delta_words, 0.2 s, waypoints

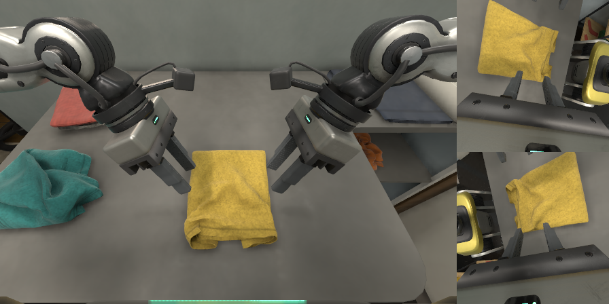R 84 279 166, -42 88 -20, 0 22 98, 42. L -74 279 165, 42 88 -20, 0 -22 -98, 42. Base. Head 0 53. Camera 1171, 0 79 61, 100 0 0

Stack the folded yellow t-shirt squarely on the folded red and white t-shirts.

R left 3 down 1 away 68 tipaway 8 open 4 L right 2 away 69 tipaway 8 open 4 B500500500 E500500
